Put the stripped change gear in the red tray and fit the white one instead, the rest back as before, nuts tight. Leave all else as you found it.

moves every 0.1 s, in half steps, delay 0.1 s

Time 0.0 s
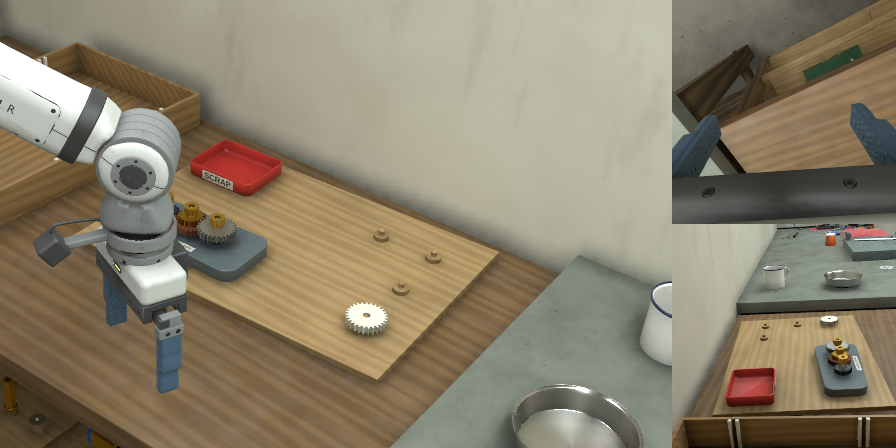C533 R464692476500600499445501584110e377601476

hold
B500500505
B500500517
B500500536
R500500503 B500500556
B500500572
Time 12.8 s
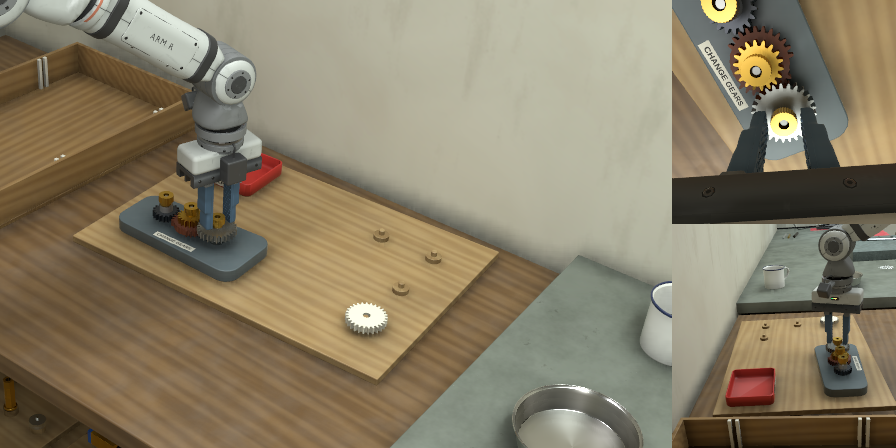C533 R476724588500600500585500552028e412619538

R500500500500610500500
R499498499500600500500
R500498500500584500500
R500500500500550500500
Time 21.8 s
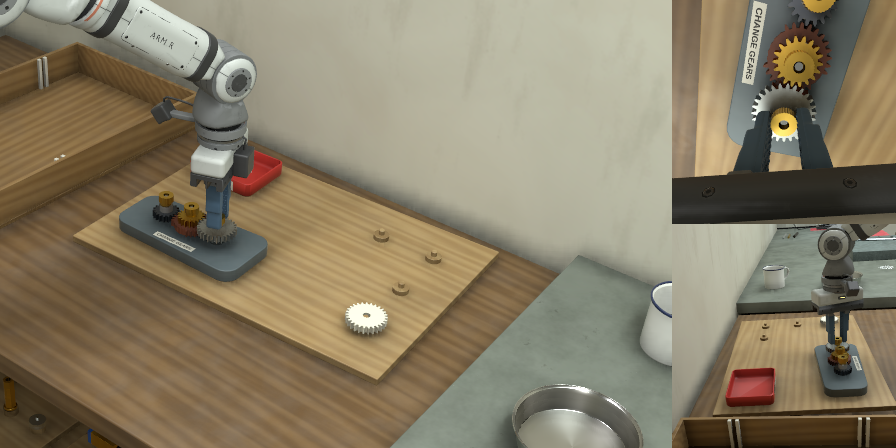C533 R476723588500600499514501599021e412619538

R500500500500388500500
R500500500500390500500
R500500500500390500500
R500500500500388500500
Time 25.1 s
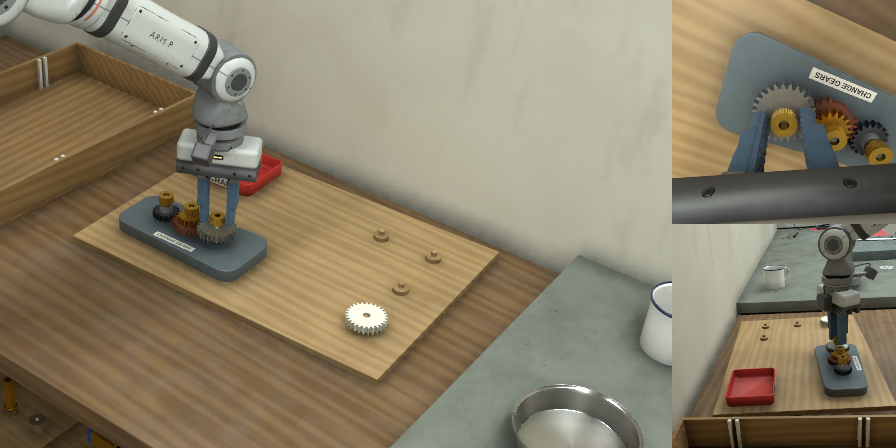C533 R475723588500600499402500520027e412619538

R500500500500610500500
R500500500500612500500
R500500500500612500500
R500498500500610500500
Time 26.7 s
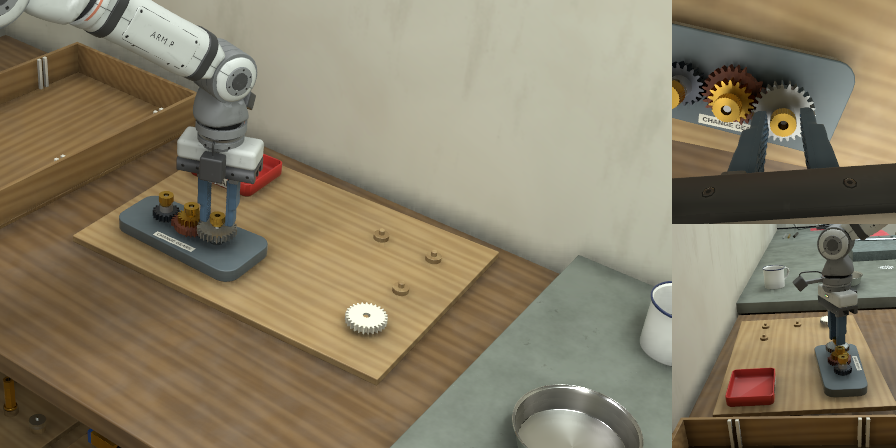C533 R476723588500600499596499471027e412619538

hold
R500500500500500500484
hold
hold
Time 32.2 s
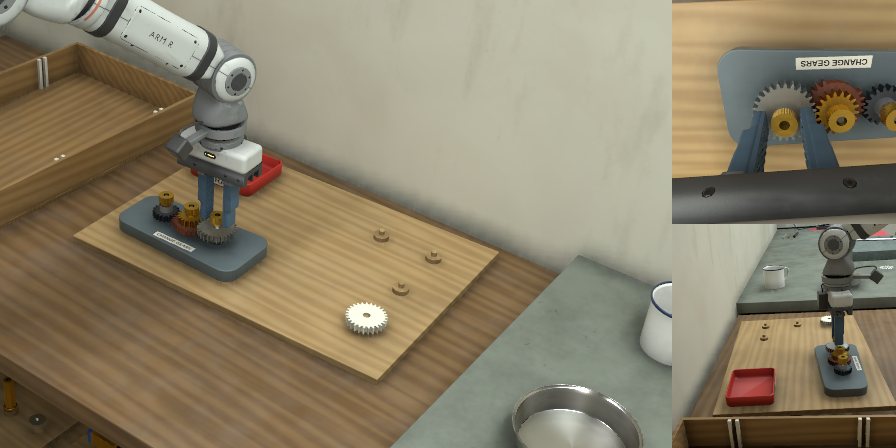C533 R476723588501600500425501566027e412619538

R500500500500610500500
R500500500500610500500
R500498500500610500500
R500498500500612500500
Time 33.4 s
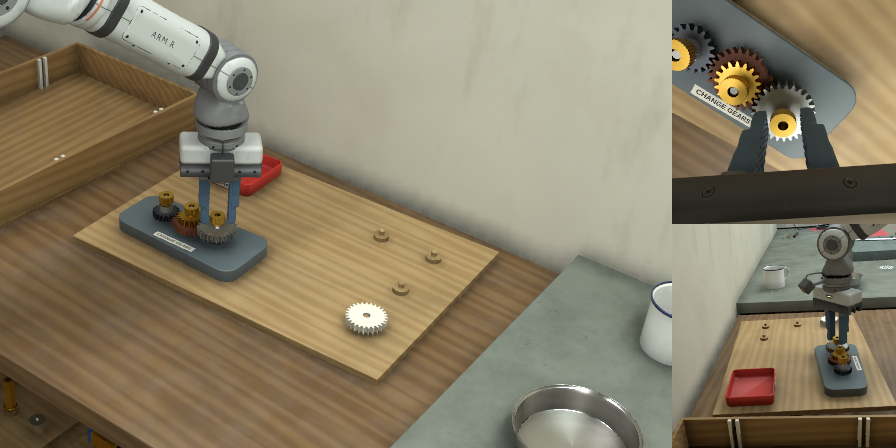C533 R476723588500600499600500504027e412619538

R500498500499550499500
R500500500500518500500
hold
R500500500501500499483
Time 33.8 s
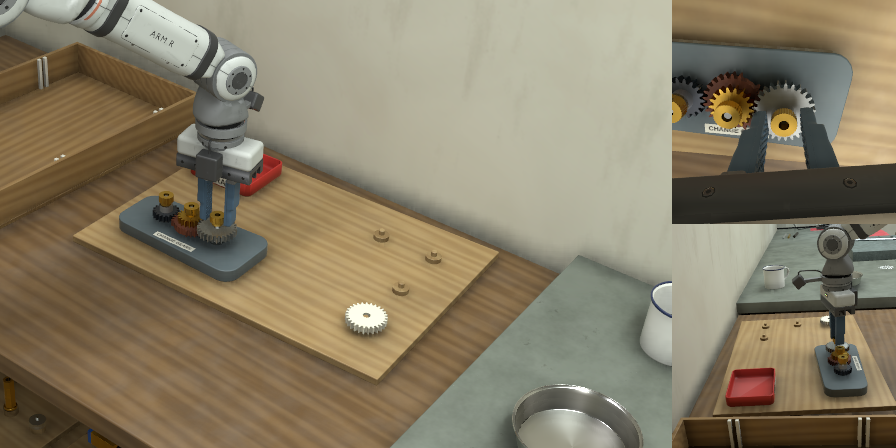C533 R476723588500600499593500464027e412619538

hold
R500498500500498500500
hold
R501498499500494500500
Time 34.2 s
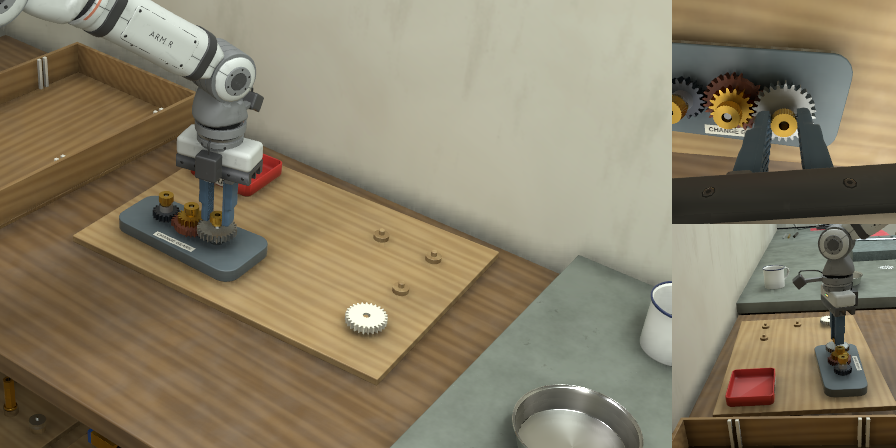C533 R476723588500600499593499464021e412619538

R501498499500466500500
R501498499500432500500
R501498499500408500500
R501498499500394500500
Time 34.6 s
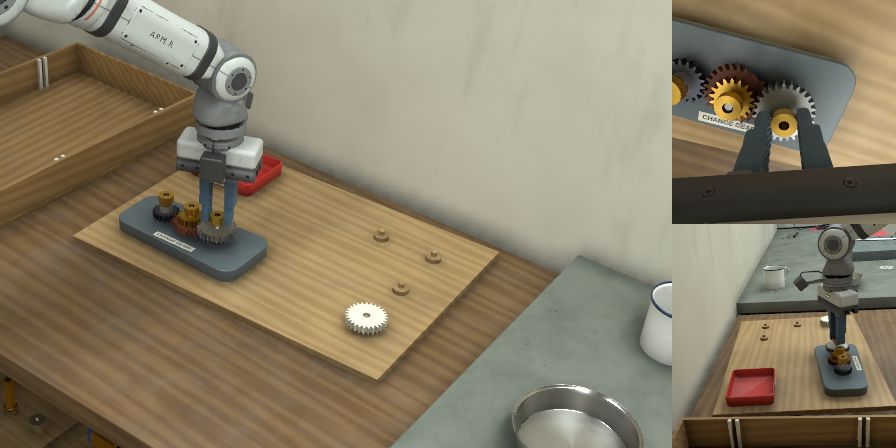C533 R475723588500600499599500489021e412619538

R501498499500388500500
R501498499500388500500
R501498499500388500500
R501498499500388500500
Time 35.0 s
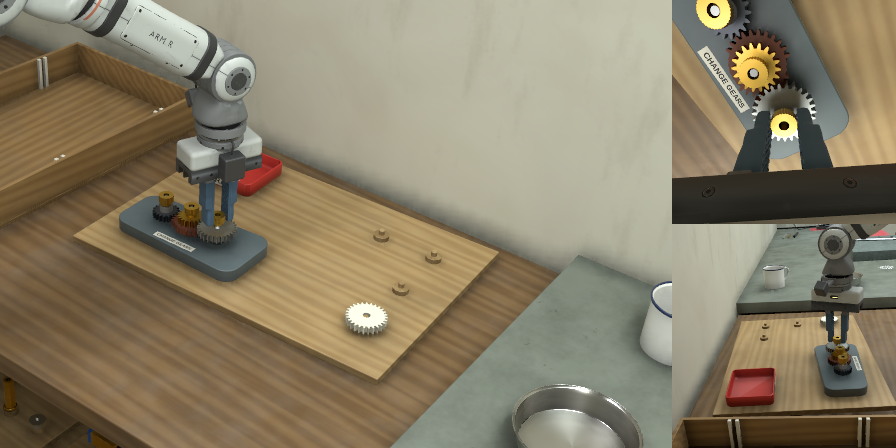C533 R475723588500600500570500572021e412619538

R501498499500388500500
R501498499500388500500
R501498499500388500500
R501498499500388500500
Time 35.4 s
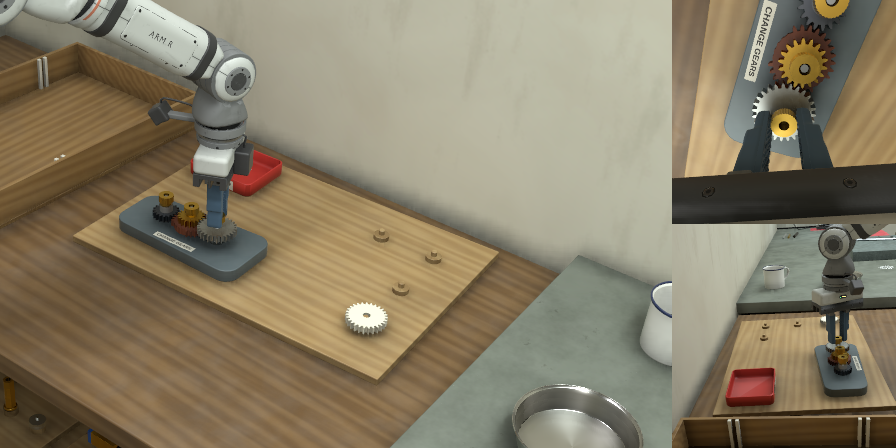C533 R475723588500600500505500600021e412619538

R503498500500388500500
R503498500500388500500
R503498500500388500500
R503498500500388500500
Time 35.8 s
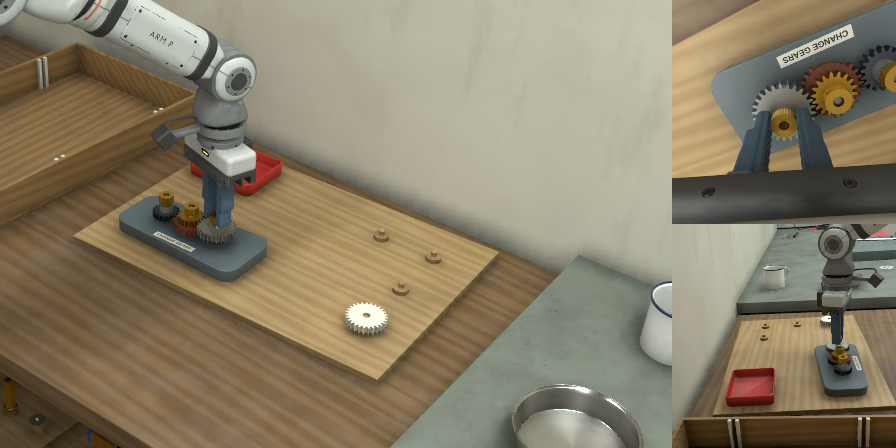C533 R475723588500600500430500571021e412619538

R501498501500388500500
R501498501500388500500
R501498501500388500500
R500498500500386500500
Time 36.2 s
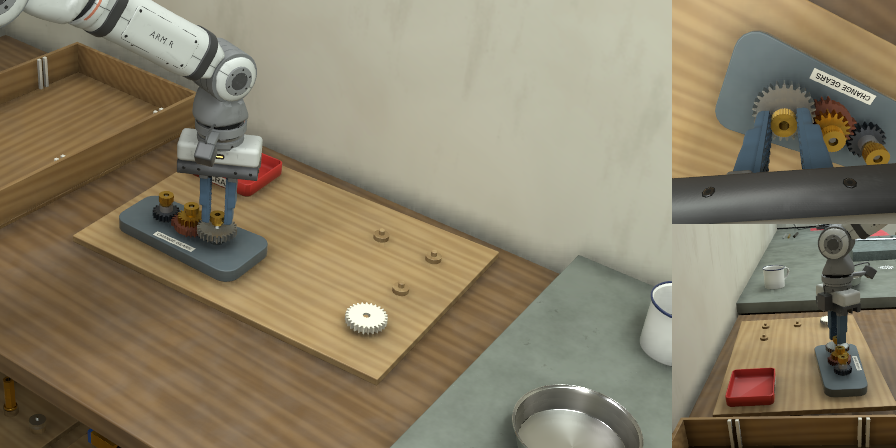C533 R475723588500600499400500496021e412619538

R500498500500386500500
R500498500500388500500
R500500500500390500500
R500500500500392500500
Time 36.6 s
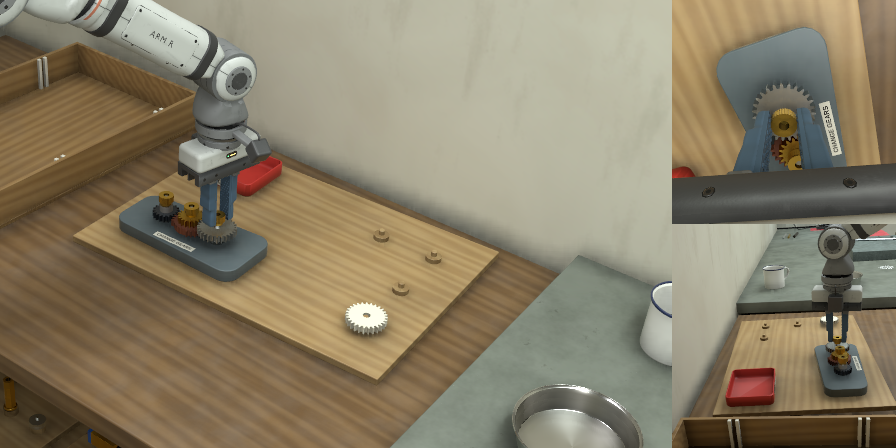C533 R476723588500600499437500423021e412619538

R500500500500400500500
R500498500500416500500
R500496500500450500500
R500492500
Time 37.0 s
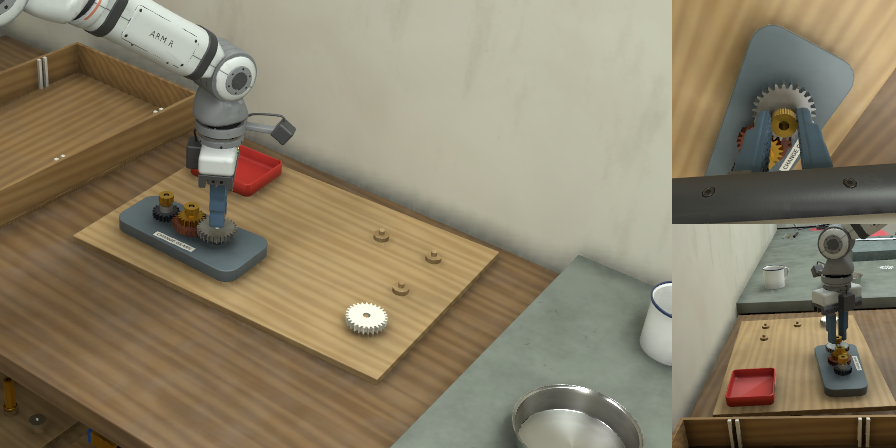C533 R476723588500600499505499400021e412619538

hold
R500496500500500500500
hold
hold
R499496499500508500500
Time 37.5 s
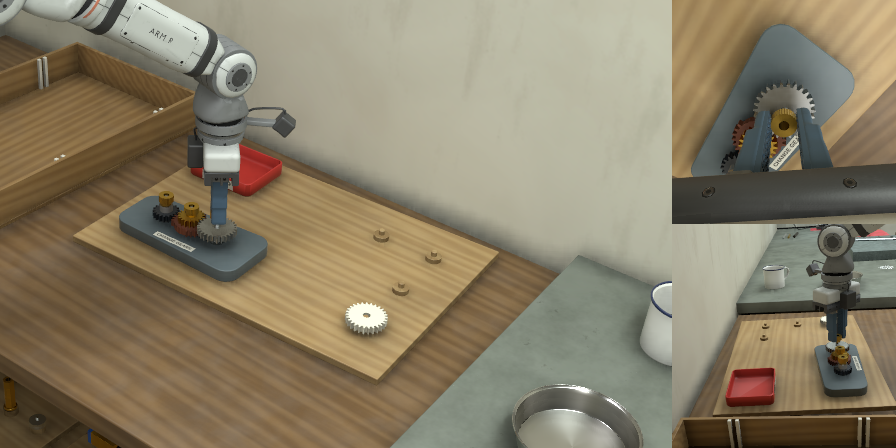C533 R476722588501600499512499401021e411618538

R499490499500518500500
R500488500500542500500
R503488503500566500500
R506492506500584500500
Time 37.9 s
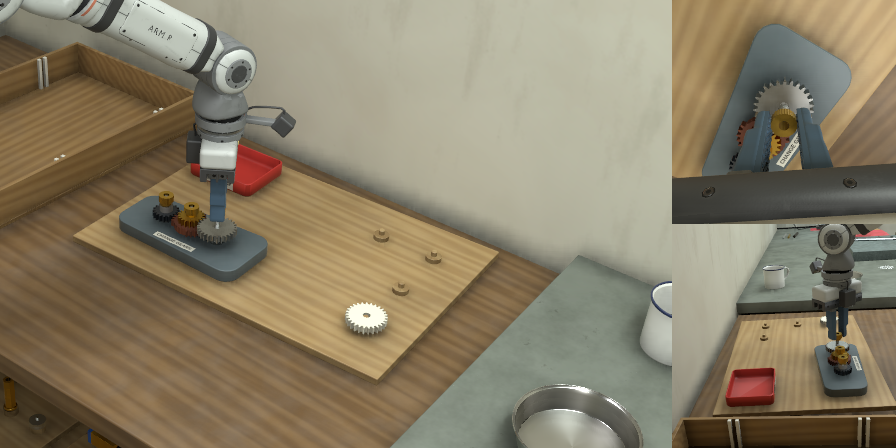C533 R476720588501600499496499400021e411618537

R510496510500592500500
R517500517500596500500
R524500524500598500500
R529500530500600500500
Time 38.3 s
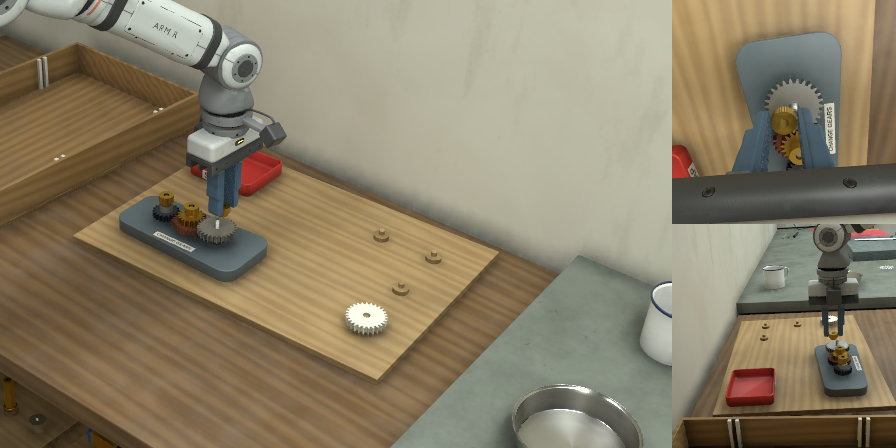C533 R478719591500600499428500430020e413621540

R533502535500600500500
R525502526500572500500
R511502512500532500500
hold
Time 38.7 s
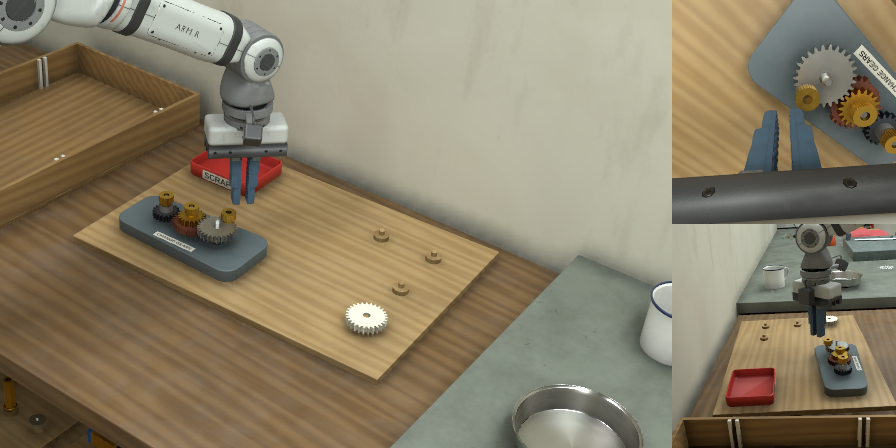C533 R484719597500600499402500481010e417625543

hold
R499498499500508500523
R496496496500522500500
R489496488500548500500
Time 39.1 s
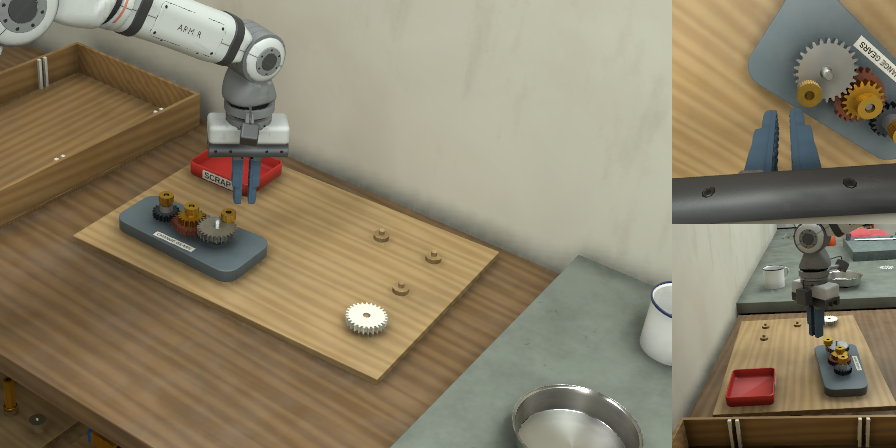C533 R484719597500600499401500487010e417625543

R483498483500572500500
R479498481500584500500
R481498483500582500500
R487500487500560500500
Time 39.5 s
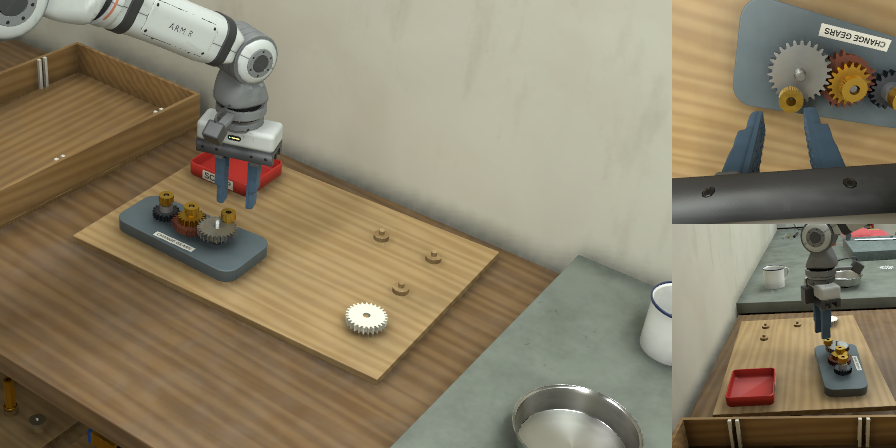C533 R481719594500600499406500534033e415622541

R493500493500534500500
R497500497500514500500
hold
hold
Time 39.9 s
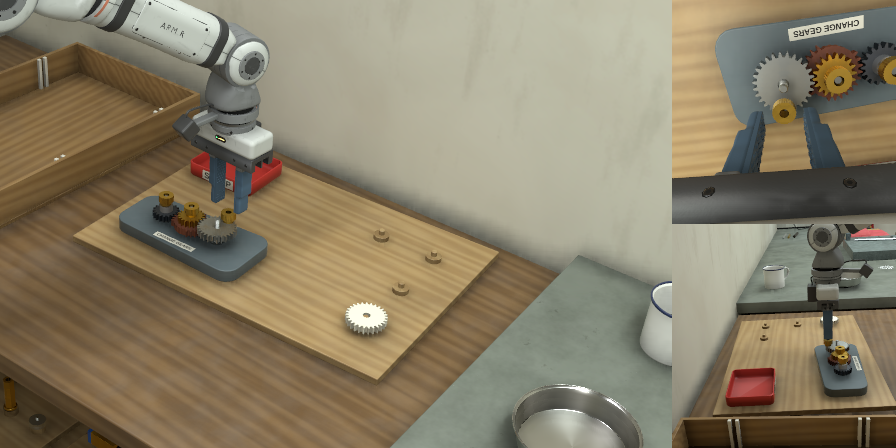C533 R479719592500600500421500561033e413621540

R500504500
R500508500
R500518500
R500524500
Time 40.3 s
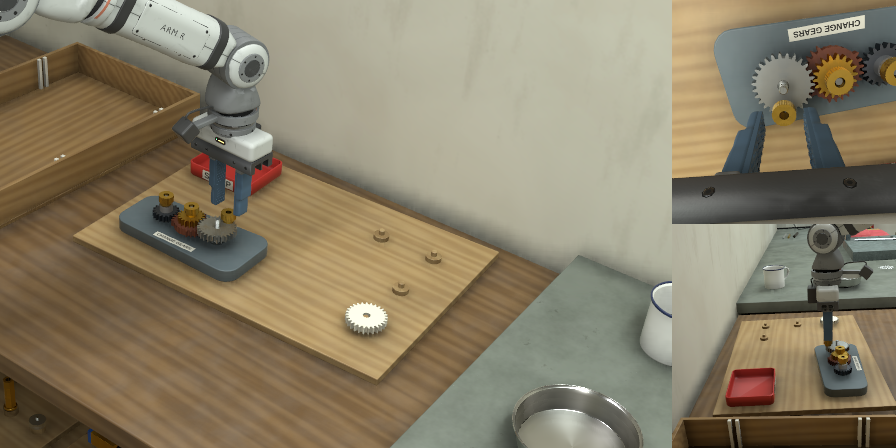C533 R479720592500600500420500561033e414621540

R500520500
R499512499
R499506499
R500502500
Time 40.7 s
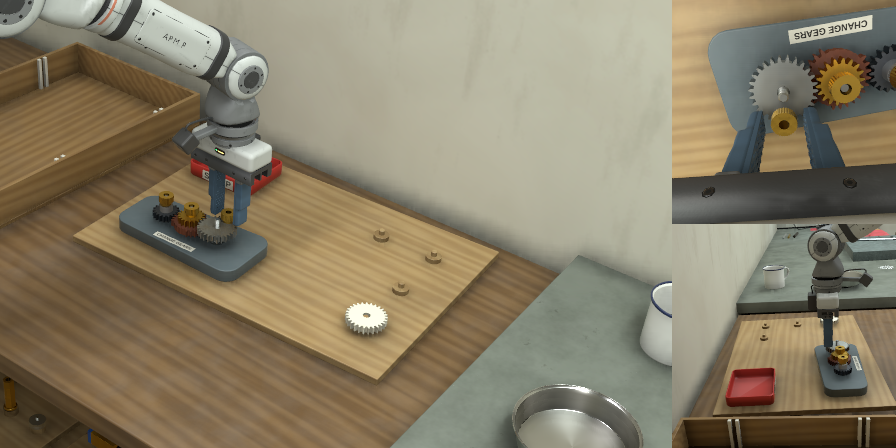C533 R479724592500600500420500561033e415622541

hold
R500500500500500500478
hold
hold
hold
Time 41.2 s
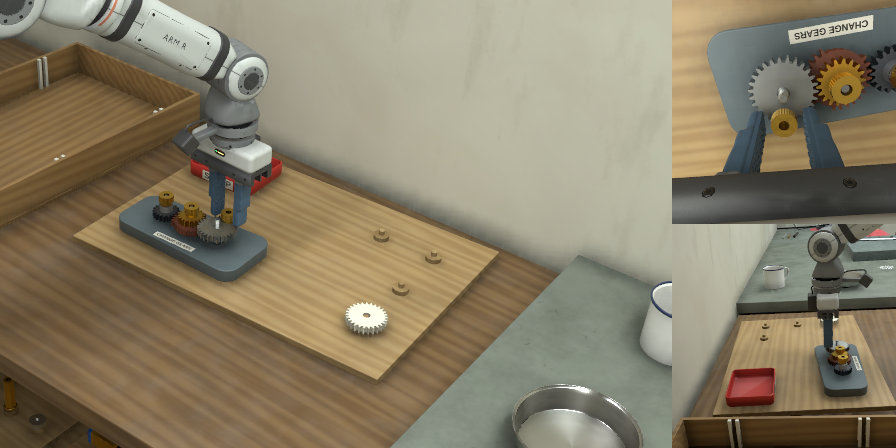C533 R479724592500600500420500561027e415622541

hold
hold
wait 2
R500494500500502500500
R500488500500506500500
